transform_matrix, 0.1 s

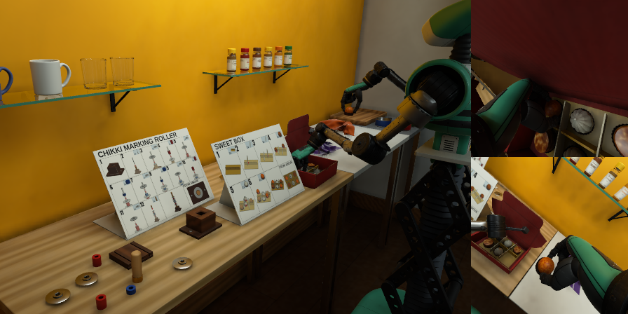R 436 -140 300, 2 12 -99, 98 20 5, 20, tips 16 22 124, 15 69 126, 6 45 63, -11 43 56, -22 42 51. L 540 118 33, -3 2 -100, -67 -74 1, 19, tips 15 -23 124, 15 -70 125, 6 -45 63, -10 -43 56, -22 -42 51. Base. Camera -255 1602 660, 58 -75 -32, -78 -62 3
right matrix: -0.207 0.978 0.022 0.436 0.971 0.203 0.123 -0.140 0.116 0.047 -0.992 0.300; gripper: 0.020; thumb: 0.016 0.022 0.124; index: 0.015 0.069 0.126; middle: 0.006 0.045 0.063; ring: -0.011 0.043 0.056; little: -0.022 0.042 0.051
left matrix: 0.742 -0.670 -0.029 0.540 -0.669 -0.743 0.019 0.118 -0.034 0.006 -0.999 0.033; gripper: 0.019; thumb: 0.015 -0.023 0.124; index: 0.015 -0.070 0.125; middle: 0.006 -0.045 0.063; ring: -0.010 -0.043 0.056; little: -0.022 -0.042 0.051
base: 0.000 0.000 0.000

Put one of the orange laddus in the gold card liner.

right gripper: 0.005; thumb: 0.016 0.038 0.121; index: 0.017 0.054 0.122; ring: -0.011 0.043 0.055
left matrix: 0.742 -0.670 -0.027 0.540 -0.670 -0.742 0.018 0.117 -0.032 0.005 -0.999 0.033; gripper: 0.004; thumb: 0.015 -0.027 0.123; index: 0.015 -0.067 0.124; little: -0.021 -0.041 0.052
